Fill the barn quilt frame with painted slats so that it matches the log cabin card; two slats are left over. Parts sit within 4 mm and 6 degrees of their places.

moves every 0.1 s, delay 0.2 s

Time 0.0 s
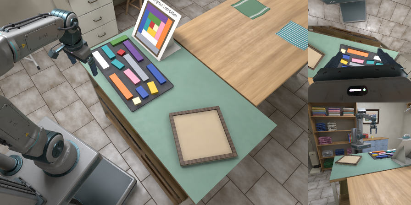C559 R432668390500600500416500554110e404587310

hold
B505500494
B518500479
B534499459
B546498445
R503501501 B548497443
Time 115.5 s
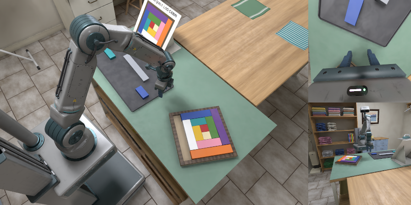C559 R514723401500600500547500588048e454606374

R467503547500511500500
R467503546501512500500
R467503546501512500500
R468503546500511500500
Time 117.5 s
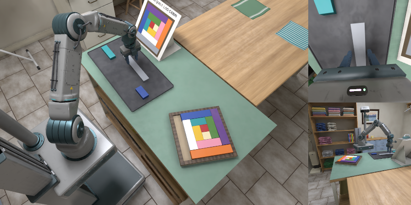C559 R474735460500600500582500557048e429626404

R500505500
hold
hold
R500500499500500500487
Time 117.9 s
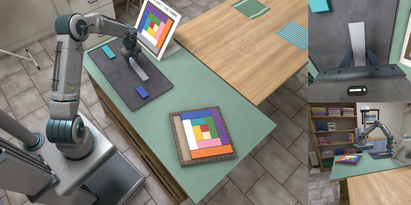C559 R474738460500600500582500557048e430628405

hold
R500500500
hold
R500500500
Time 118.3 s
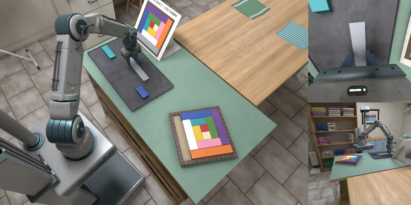C559 R474738460500600500582500557039e430627405

R500500499501500500495
hold
R500500500500500500500
hold
hold
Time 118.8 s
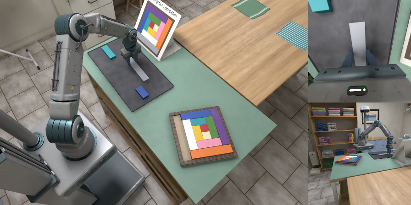C559 R474738460500600500582499557039e430627405

R501493500
R501485499
R501477498
R501474496
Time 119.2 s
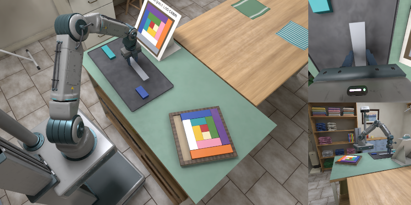C559 R474735460500600500582499557039e430626404

R505478491
R508485487
R507493489
hold
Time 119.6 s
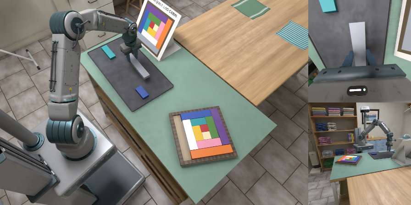C559 R476727457500600500582499557039e429620399

hold
hold
R507497487
R515494473500502500500
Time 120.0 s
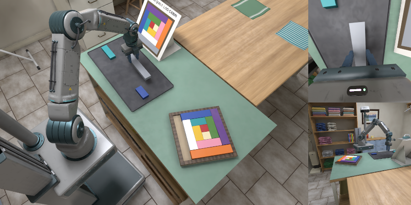C559 R476726456500600500582500557039e430620399

R523492460500504500500
R527492454500506500500
R528492452500506500500
R528491452499506500500
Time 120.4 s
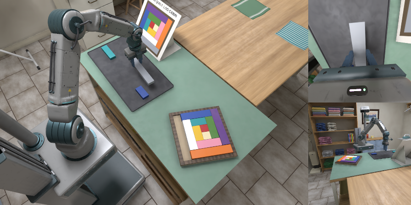C559 R484724441500600501585499553039e433613392

R528492452499507500500
R528493452499507500500
R527493452500506500500
R528493452500506500500
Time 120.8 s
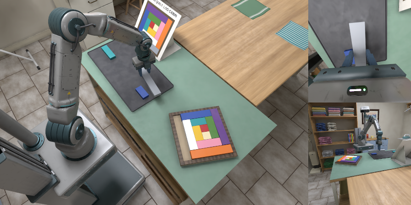C559 R496721421500600500590500545039e439607383

R528494451499506500500
R528495451499507500500
R527495451499507500500
R527496452500506500500
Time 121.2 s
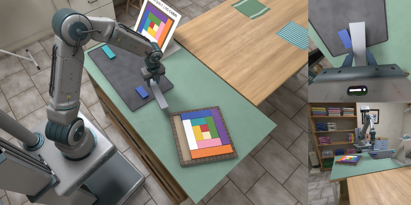C559 R507718401500600500593500536039e445604375

R528497451500506500500
R529497451500507500500
R528497451499507500500
R528497451499506500500
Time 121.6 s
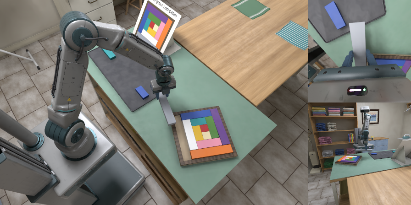C559 R519717381500600500596500527039e452603369

R528498452499506499500
R526499454500506499500
R521499462500504500500
R516499471
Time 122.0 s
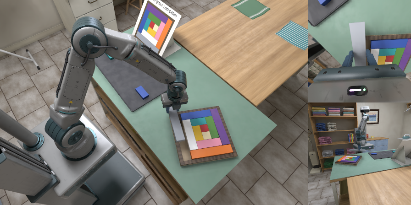C559 R530716361500600500598500518039e460604364

R509499485
hold
hold
hold
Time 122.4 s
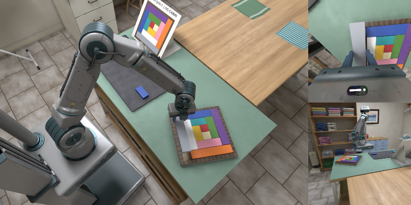C559 R534716353500600500599500517039e464605362

hold
R504507495
R508514490
R509522490
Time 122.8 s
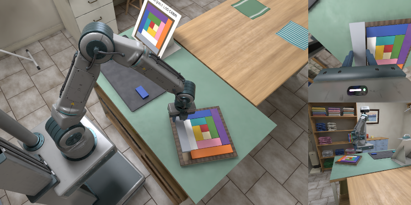C559 R535717352500600500599500517039e465606362

R506525494e516513505
R502525497e514513506
R500521499
R500516500
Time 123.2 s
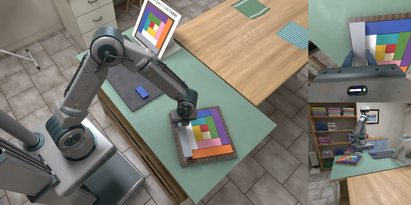C559 R537726350500600500599500517039e471610362

R500512500
R501508500
R502506500
R501505500
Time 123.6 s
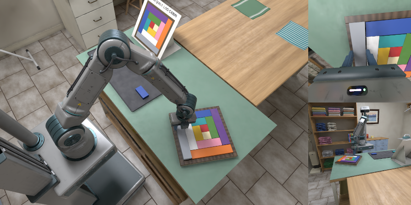C559 R537733349500600500599500517039e475614364

R500506500
R500504500
R499504500500501500514
hold
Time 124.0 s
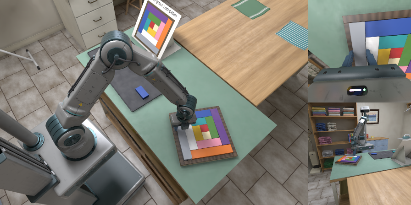C559 R538734350500600500599500517039e476615364

R499502500500500500497
hold
hold
hold
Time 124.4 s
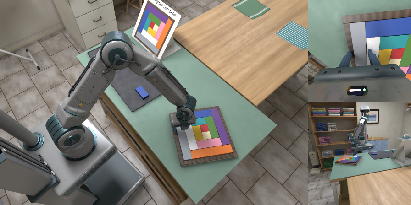C559 R538735350500600500599500517041e477615364

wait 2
R500489500
R499476500
R496462499
R491454498500500500540
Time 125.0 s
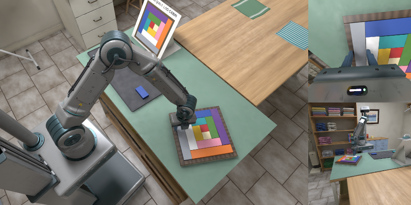C559 R538730350500600500599500517041e474613364

R485451497500500500540
R480451496500500500540
R479452496500500501529
R479454496500500501500
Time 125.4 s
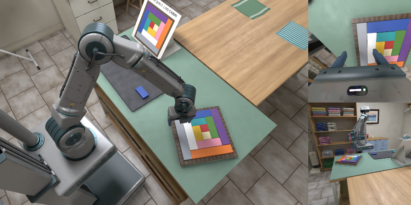C559 R532711348501600500599499517099e460602359

R482460496
R485468497
R492482498
hold
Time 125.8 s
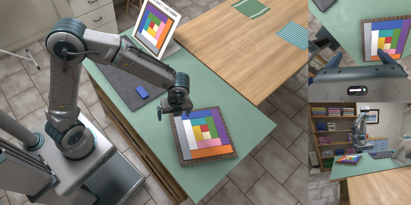C559 R524694347501600500599499517110e447594350

hold
R500500501
hold
R500500500
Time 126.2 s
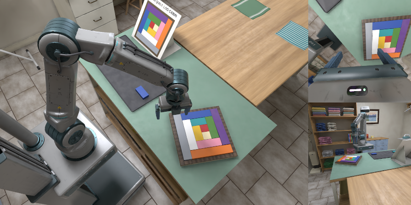C559 R524693347500600500599500517110e446593349

hold
hold
hold
hold
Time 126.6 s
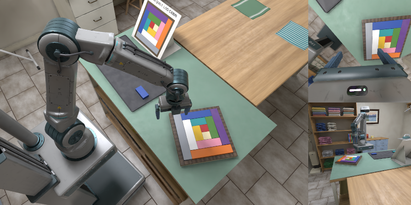C559 R524693347500600500599500517110e446593349

hold
hold
hold
hold
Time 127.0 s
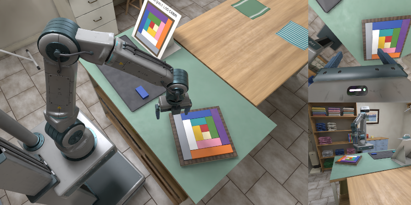C559 R524693347500600500599500517110e446593349

hold
hold
hold
hold
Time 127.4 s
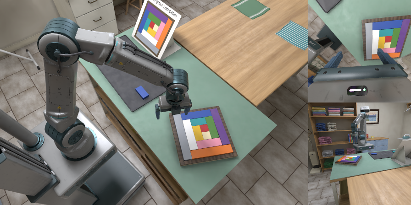C559 R524693347500600500599500517110e446593349

done
